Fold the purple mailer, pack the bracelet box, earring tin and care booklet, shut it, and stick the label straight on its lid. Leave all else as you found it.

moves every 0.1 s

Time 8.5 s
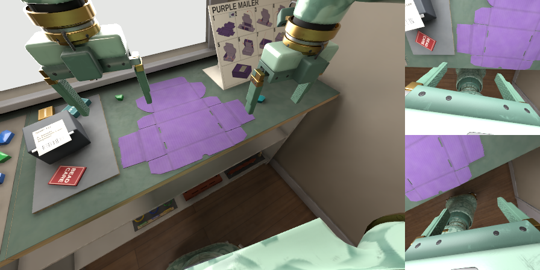C553 R542561315499600500596501528110e612512297 L459554308500600500596500528110e400505267 E483553

R500499499 L500499499
R500497499 L500496499e501495498
R500490499e500498500 L500490498e503482494
R501482498501500500500e500494500 L501482498501500500500e507471489
R501476498e500489499 L501475498e508468488
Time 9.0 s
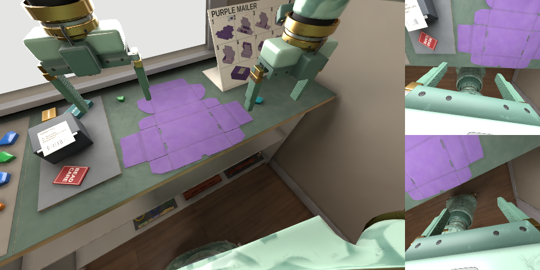C553 R541559317499600501596501528110e611515299 L458553310500600501596499528110e401502266 E483553

R500476498e499486498 L500476498e507472491
R500478499e499483497 L500478499e507475493
R500480500e499483497 L500480500e506477494
R500480500e499482497 L500480500e506477494
R500481500e499482497 L500481500e506478495
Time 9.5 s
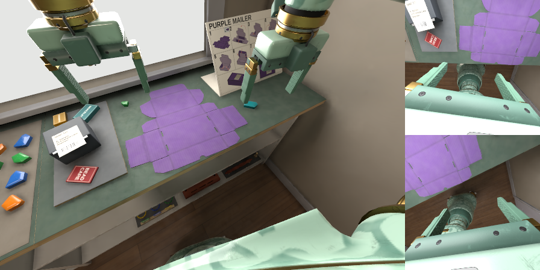C553 R540559322499600500596501528110e609516303 L457552315501600501596499528110e403498266 E483553

R500480500e499482497 L500480500e506478495
R499481500e499483497 L500481500e506479496
R499486500e499486498 L500487500499500500500e504483497
R500494501499500500500e499492499 L499494501e503489499
hold
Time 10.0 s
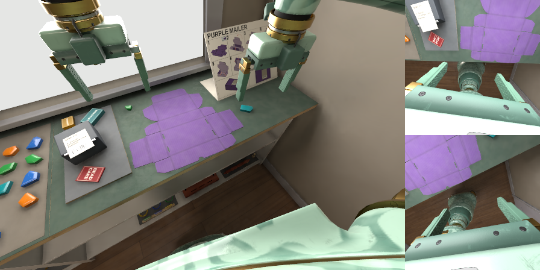C553 R538562327499600499596501528110e607519306 L456555320501600500596499528110e404499269 E483553

L500501500
hold
L500498499
hold
B500496503
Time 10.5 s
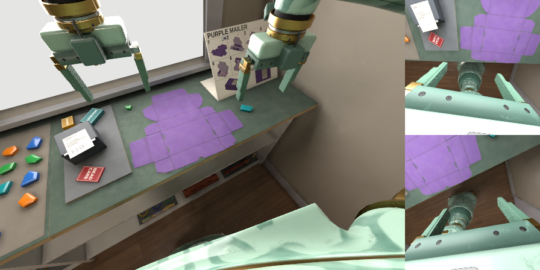C553 R538562327499600500596501528110e607518306 L456555320501600500596499528110e404499269 E483553

B500487508
B499476514
B499466520
B499459525
B499454528
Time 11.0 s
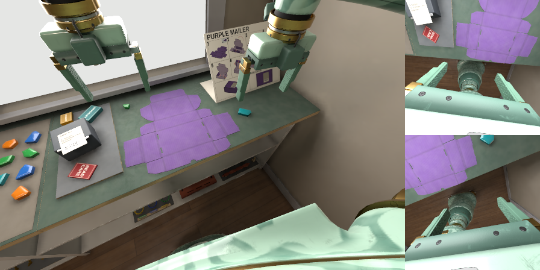C553 R538562327499600500596501528110e605518304 L456555320501600500596499528110e403499269 E483553

B499452529
B500451529
B500454527
B499460524
B499468519
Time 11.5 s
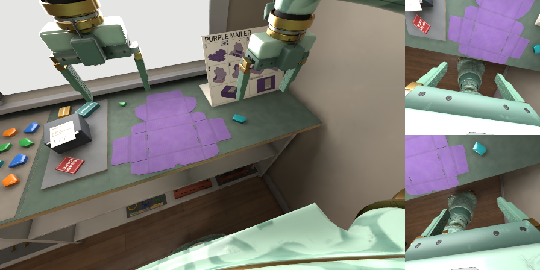C553 R538562327499600499596501528110e605518305 L455555320500600500596500528110e403499269 E483553

B500477514
B500487508
hold
hold
hold
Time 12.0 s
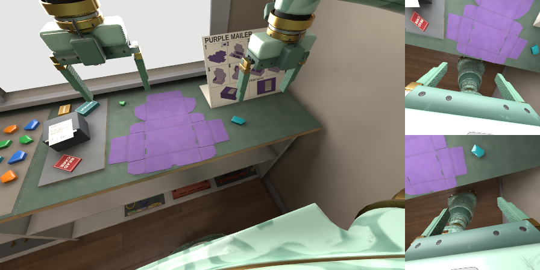C553 R538561327499600500596501528110e607518306 L456555320501600500596499528110e405499269 E483553

hold
hold
E508496
E530487
E554477
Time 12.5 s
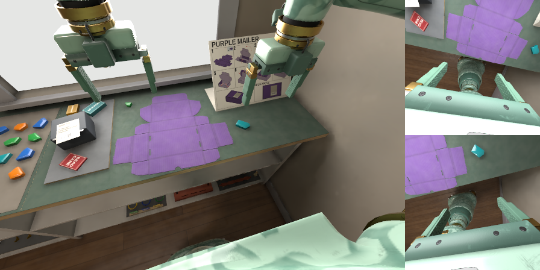C552 R545562324499600500598501522110e612519298 L462556322501600500598499522110e407499275 E487552

E567471
E556476
hold
hold
hold
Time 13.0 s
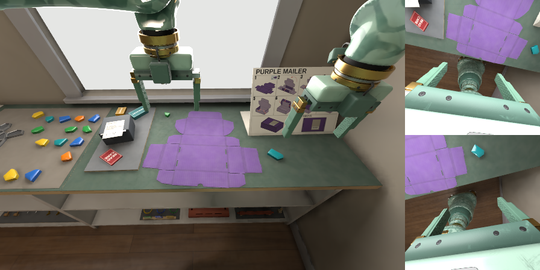C546 R564564310499600500600501499110e624521270 L483557327501600500600499499110e419501294 E500546

hold
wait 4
R498502500500501501500
R494507502500502502500
R490513504500503504500
R486518504500505506500
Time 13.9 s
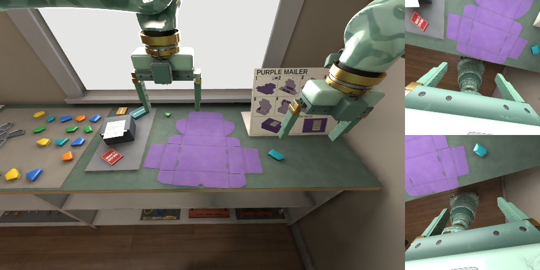C546 R562567311496600500600504496110e624523272 L483557328501600500600499499110e420501294 E500546

R481522504500507508500e499512506
R476526503499509510500e499514506
R471530502498510512500e499519507
R466533500496513515500e497523508
R461534497494516518500
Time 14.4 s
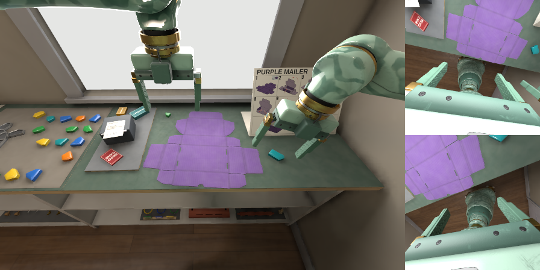C546 R548582313476597498595523477110e623532275 L483557327501600500600499499110e420501294 E500546

R456533492491518520500
R452531489488521522500e496533505
R450528486484524524500e498534501
R449524482480526526500e498539497
R450518480476528527500e498540494
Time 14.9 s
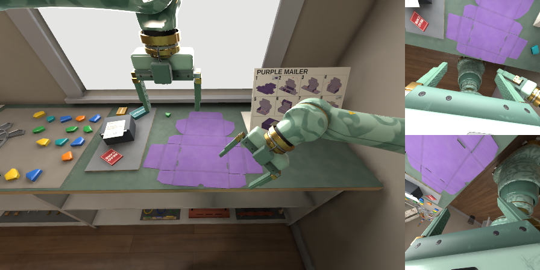C546 R525598308442581494567543440110e621551277 L483557327501600499600499499110e420501294 E500546

R452511481471530527500e497540491
R456506482467531528500e497541487
R463502485465531528500e497540483
R470499488462531528500e497539479
R478496492460530529500e497538476
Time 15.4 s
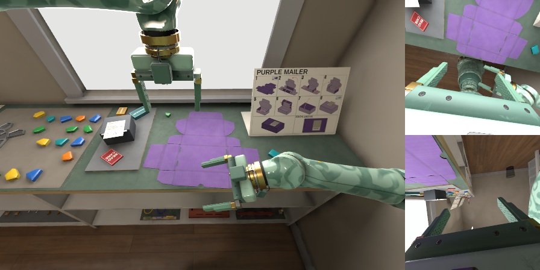C546 R501603300406535505496504400110e618572271 L483557328501600500600499499110e419501294 E500546

R486496495460529528500e497535474
R494498499460528527500e496533471
R501500500462526527500e496529470
R507504502464525526500e496526470
R512505502467524525500e496522470
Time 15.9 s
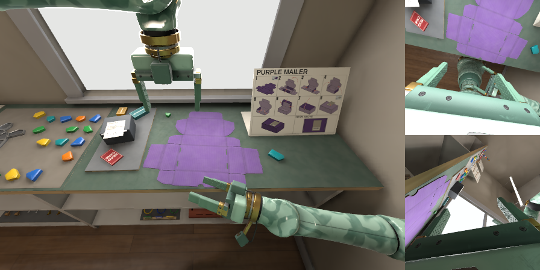C546 R499603300409502542469429436110e616588256 L483557328501600500600499499110e419501294 E500546

R516508501470522523500e496518471
R518510499474520520500e497515473
R519511498478518518500e497513475
R518510498481517516500e497510477
R516509497485514513500e497507481
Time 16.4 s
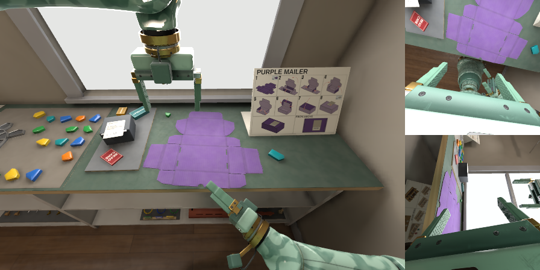C546 R508609299431498572488402486110e615595242 L483557327501600500600499499110e419501294 E500546

R513508496489511511500e498505485
R510506497492508508500
R506503498495505504500
R503501499498503502500
hold
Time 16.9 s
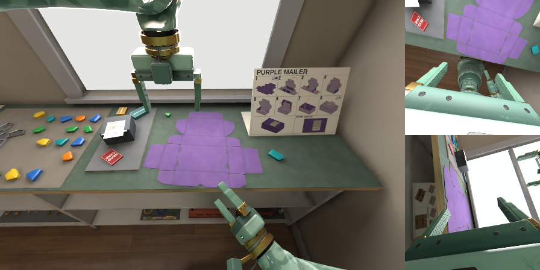C546 R513612298442500581500400500110e614597236 L483557328501600500600499499110e419501294 E500546

hold
hold
L500501501
L502506504501501500500
L506514511503502501500e504514509
L510523518504503501500e508524515
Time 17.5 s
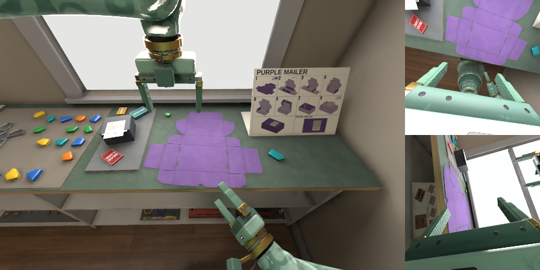C546 R513612298442500581500400500110e614598236 L484561330500600502600500498110e421504296 E500546

L514533523505503501500e513533519
Re499501500 L517541526507503500500e514541520
L520548526508504500500e515549519
L522553524508503499500e516555516
L523557521507502498500e518559512
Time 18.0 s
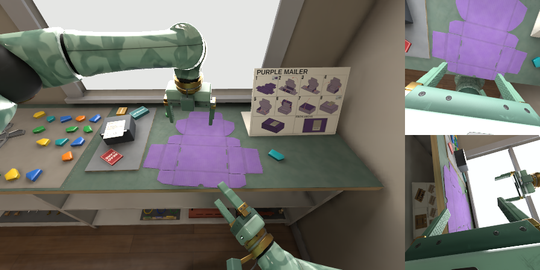C546 R513612298442500581500400500110e614598236 L494584343499599512600502492110e429527306 E500546

L523556517507501498500e519559507
L520554512507500498500e517557502
L517549507506499498500e514552497
L513542504505499499500e512545494
L510533501504499499500e510534494
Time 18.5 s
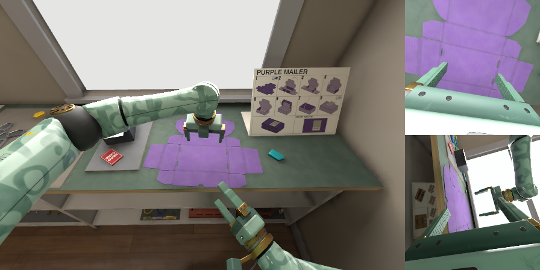C546 R513612298442500581500400500110e614598236 L504612349501598522600500492110e438556306 E500546

L507523499e506523495
L503511499e503512497
L501503500501500500500
L500500500
hold
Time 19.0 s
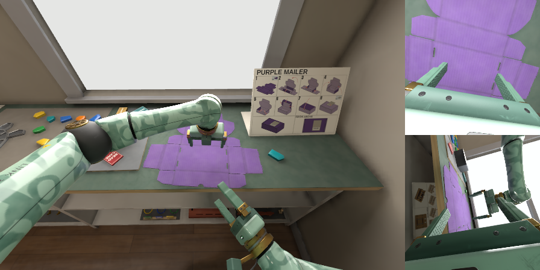C546 R513612298442500581500400500110e614598236 L506618349502597524600500493110e440562305 E500546

hold
R499511503500499500480 L497506501500500500489
R499523505500499500460 L494514503500500500478
R500528506500500499460 L493519504
R500529507500500499469 L494519504500500500493
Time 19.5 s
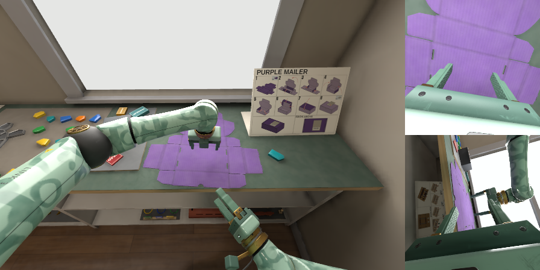C546 R513620300441500581500400500069e612599236 L504624351502597524600500493088e439565304 E500546

R500529507e492506506 L495518503
R499528506499500500484e491506507 L495518502
R499526506 L497516501
R500522505 L499513501
R501513502 L500507500
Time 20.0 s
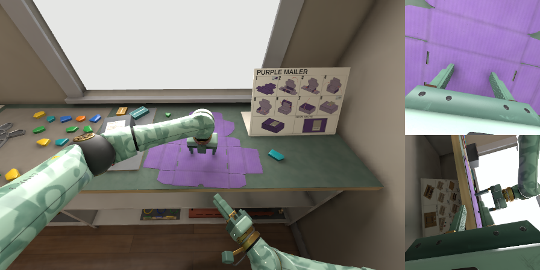C546 R513635304441500581500400500030e607603239 L502633352502597524600500492081e440570302 E500546

R500504500
hold
hold
hold
L500502500
L500503500
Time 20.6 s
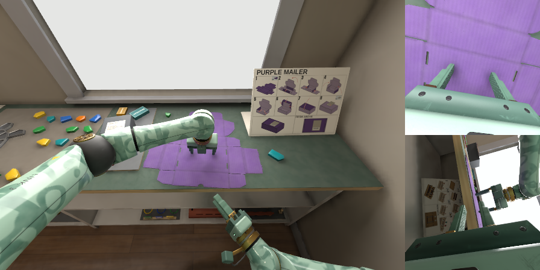C546 R513635304441500581500400500030e607603239 L502633352502597524600500492081e440570302 E500546

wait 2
L500504500
hold
L500503497500499500500
L501504494500498500500
L503504488500497500500
L505505482500497500500
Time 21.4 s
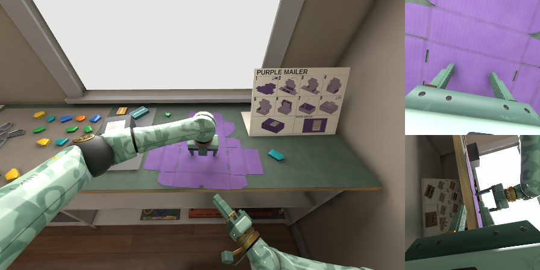C546 R513635304441501581500400500030e607603239 L502633349501597525600500496081e439570302 E500546

L505506478499496500500
L505507476499496500500
L505508477499496500500
L505509479498496500500
L504510482498497500500
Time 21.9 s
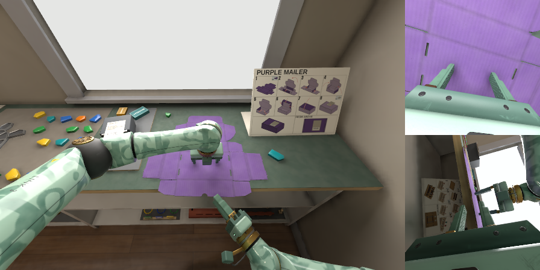C546 R513635304441500581500400500030e607603239 L505634340499597526600500503081e438572301 E500546

L503509487
L502509491
hold
hold
R493500507501501500497 L501495495
R488500512501502500484 L500480496498500499497
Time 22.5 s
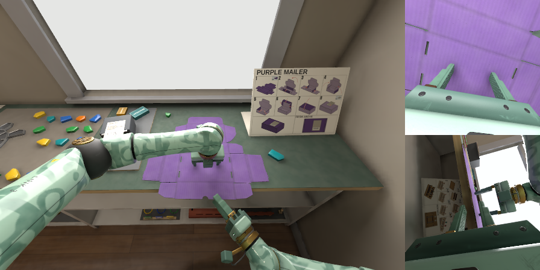C546 R513635304441500581500400500030e606604240 L505633338499597525600500504081e438572301 E500546

R491499509500502500500 L496460503500500497500
R497499502499501500486 L490450505501501495497
R499500499 L480450511503503489500
R500501499500500500500 L468455517505505482495
L460459520506507478500
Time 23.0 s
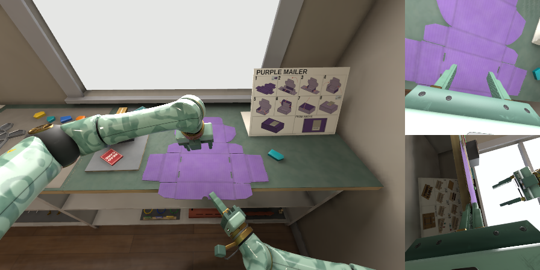C546 R509635307443500582500400499003e603605240 L497609342517594529599483499070e420563302 E500546

L457461521507507477494
L457461521507507477500
R500501500500500500500 L458463522507508476496
R500502500503500500500 L460473528508508474500
R500503500507500500500 L464486536508508472497
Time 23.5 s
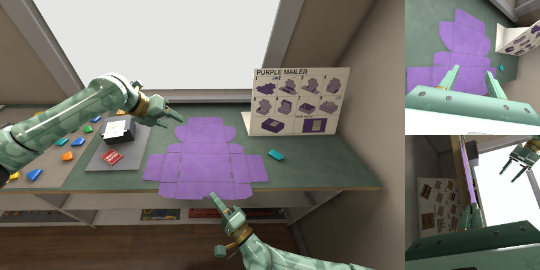C546 R510635307443498582500400497003e603606241 L475590354560573534580443481060e392566286 E500546

R500504500511500500500 L471504542509508472500
R500505500514500500500 L479519545509507474500
R500505500516501500500 L486526541507505478500
R500506501516501499500 L490526534506504482500
R500506501516500499500 L493521525505503486500
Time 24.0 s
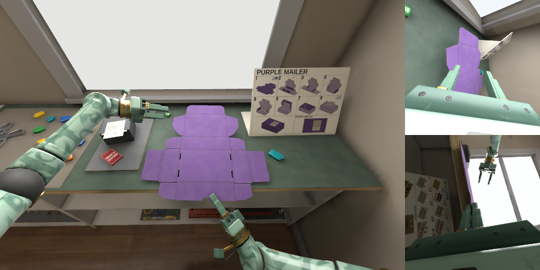C546 R510636307443474578500405468003e596609243 L464597376588535531545418464057e404579287 E500546

R499506501515500499500 L496516518503503489500
R499505501512500499500 L499509510
R499505501509500499500
R499504501505500499500 L500501500500499500500
R499503501502501499500
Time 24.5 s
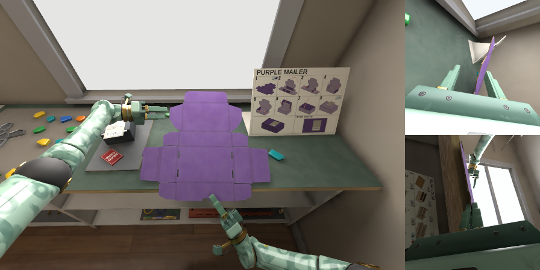C546 R510638308443457570499415447003e588612246 L463602381592525530536416460057e414578293 E500546

R500503501501500499500
hold
hold
hold
L507495503501501500500
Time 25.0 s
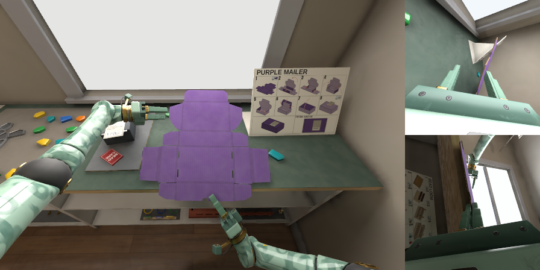C546 R510638308443456569499416446003e587612246 L463602381592525530536416460057e414579293 E500546

L516491506
L529494505
L538499502
L543501500
R500502501497500499500 L541500499501500500495
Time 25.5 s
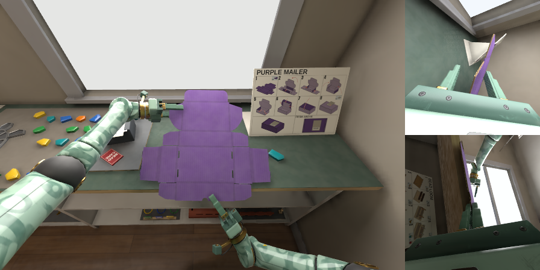C546 R509638308443456569499416446003e587612246 L481600382592525530536416459057e421579295 E500546

R500501501490500499500 L526496496503503499500
R500499501481500499500 L508491494505506499496
R501497501472501500500 L500487491508508499500
R501495502466501500500 L499486490509509498495
R502494502466500500500 L500488490508509498500
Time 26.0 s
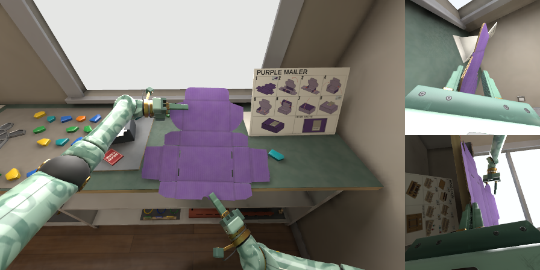C546 R510636308444490582499401488003e599608241 L486594378596519520527421445043e423580295 E500546

R502492502468500500500 L501488490508508499500
R501490501469500500500e513494486 L500489489507508499495
R499488501472500501500e510493499 L499490489507507499500
R499489502474500501500e511488522 L500490490507507500500
R500491504474500500500e510484535 L500491491506507500500
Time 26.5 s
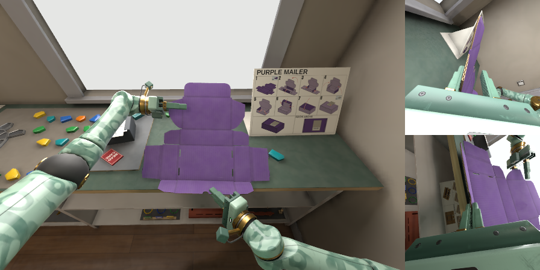C546 R509630308443528577502407536003e607602240 L486589373598516510518429432039e423579296 E500546

R500493506471500500500e509480543 L500491490506507499494
R500492508468500499500e506475550 L500489487507507499500
R500492509466500499500e503471552 L500490485508508500495
R501494510464500499500 L500490485509509500500
R502495512462500499500 L500490484509509499500
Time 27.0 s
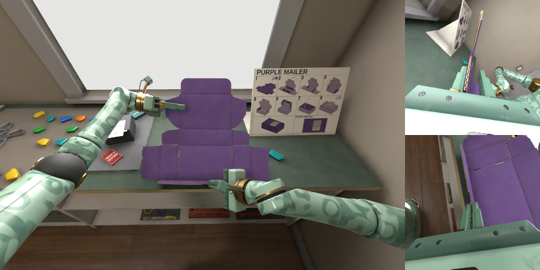C546 R509625313441569543502448586003e610589265 L486583365599514496506441420028e421578295 E500546

R502497515461500498500e493460548 L500491484508509499497
R502500516461501498500 L499494486507508500500
R502501513470501498500 L499494489506505500484
R502503507486501498500 L500495493504502500500
R502504503497502498500 L501496495502501500492
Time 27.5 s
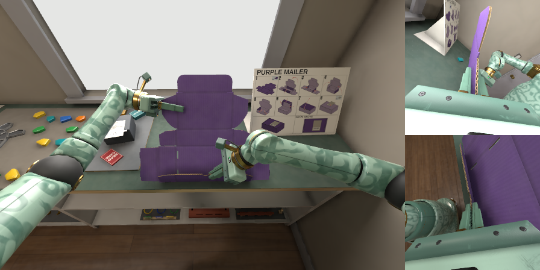C546 R509623318440580505501494600003e607574282 L485580359598515489498450414003e419579294 E500546

R502504501 L500498497
hold
hold
L499501499502500500500
L499503499506501500500
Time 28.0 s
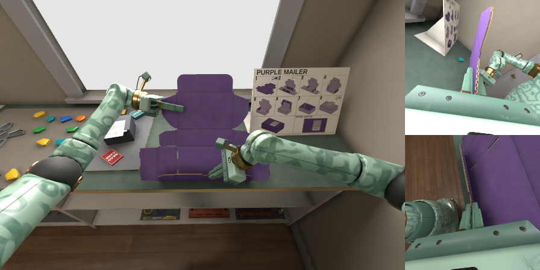C546 R509623318440580506502494600003e606575282 L485580359598516490498452412003e419579294 E500546

L499507499510501499500
L499512499512501499500
L500517498512501499500
L501522497512501499500
L501526497510501499500
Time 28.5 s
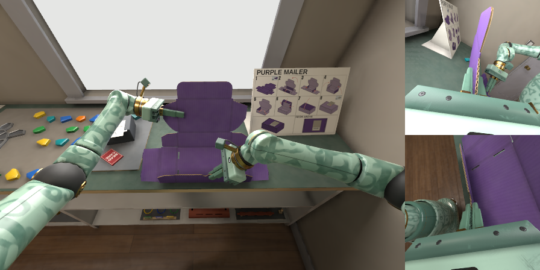C546 R509623318440580505501495600003e606575282 L485588360598517493498473404003e420583292 E500546

L501528497508501499500
L501526497506501499500
L501524496505501499500
L500518495504501499500
L500513493504501499500
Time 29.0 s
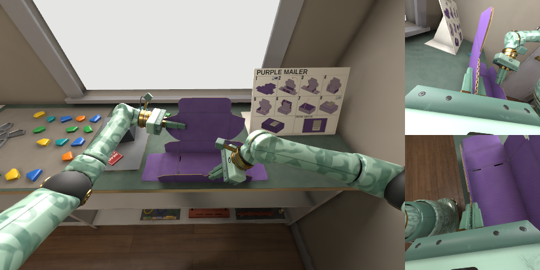C546 R509623318440580505501495600003e606575282 L485599359598518495498484401003e422588289 E500546

L500508494
L500503496501501499500
hold
L500503498
L500503498499501499500
R500500500500500500500
hold
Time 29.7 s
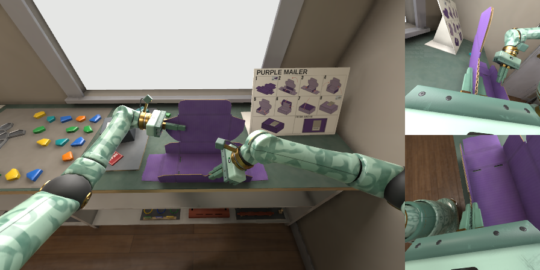C546 R509623318440580505501495600003e606575282 L485600358598518496498487401003e422589288 E500546

hold
hold
R500500501500500500523
hold
hold
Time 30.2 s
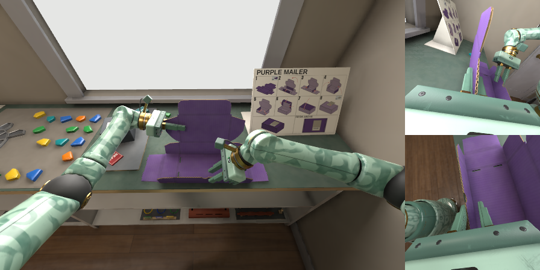C546 R509623318440580505501495600026e606574282 L485600358598517496498487401003e422589288 E500546

hold
R501500500
R508493500500501499500
R517483501
R527475502497505500497
R535471503492511501500
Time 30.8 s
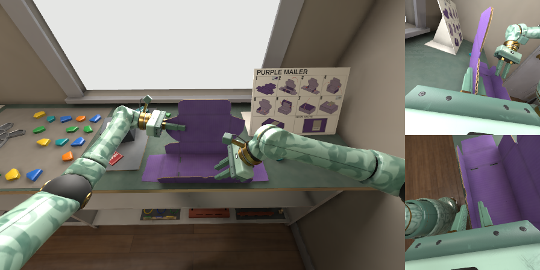C546 R516616318441581506505496600025e612570280 L485600358598517496498487401003e422589288 E500546

R537479506486518503494 L500503490507501500500
R535493510480524505491 L500502479516500500500
R534501512477528505500 L500504468525500499500
R533502512476529505496 L499508460532501499500
R533503512477529506500 L499515457535501499500
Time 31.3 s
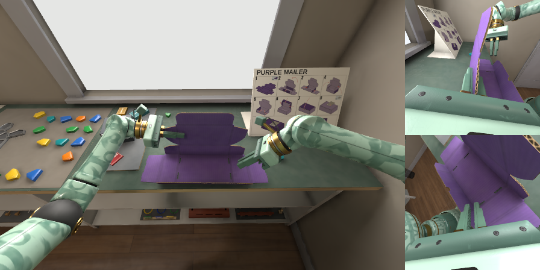C546 R535611323436577505546533582009e622563271 L485600346598518502498523403003e417601274 E500546

R533503513477528506500 L500521460534501500500
R533503514477528505500 L500524467529501500500
R533504516477529505491 L500524476523502500500
R530509525479527504500 L501518486514502500500
R525514537481524504500 L501508495504500500500
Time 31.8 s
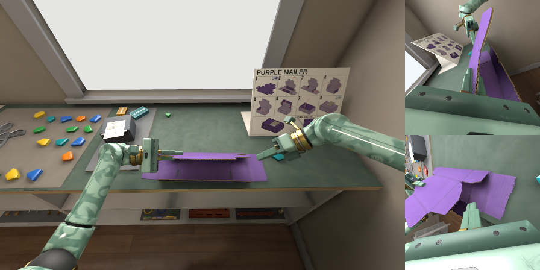C546 R552613330432573509571562534000e627561266 L485608330599514509498566425003e419612254 E500546

R514517543487516503500 L501498507491500500500
R503519544494507501500 L501489520479500500500
R497517538 L500485531470500500500
R496513529 L499485537465500500500
R497508517 L499490535467500500500
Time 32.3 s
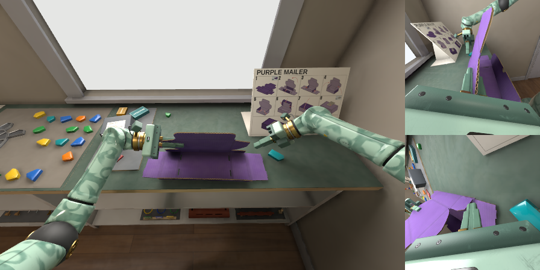C546 R556622353431571510572569508000e614567279 L485602341599516503497535406003e416604269 E500546

R498504507 L500496529473499501500
L501500520482499502500
L500503512489499501500
L499504506494500500500
hold
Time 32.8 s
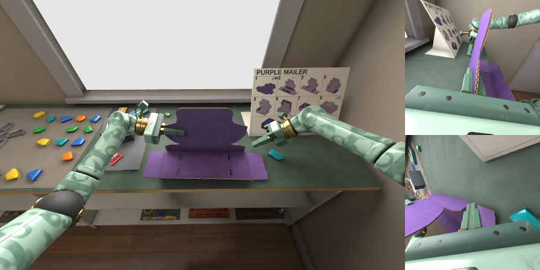C546 R556623354431572510572568509000e612568281 L485600351599517498497506400003e418595281 E500546

L500505500498500501500
hold
hold
R494503508503500504500
R486509518506501510500
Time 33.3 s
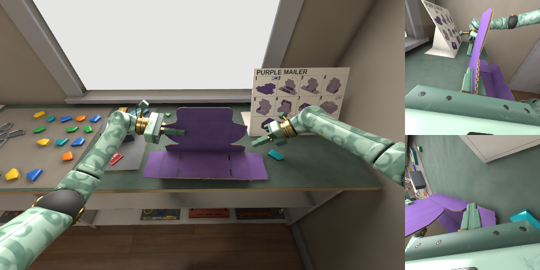C546 R555624356429570512571570511000e611569281 L485600351599517498497506400003e418595281 E500546

R472511518505500511500e477516511
R458510511503500506500e477511512
R468506497503501501500
R491502482503501499500
R505501476504501497500
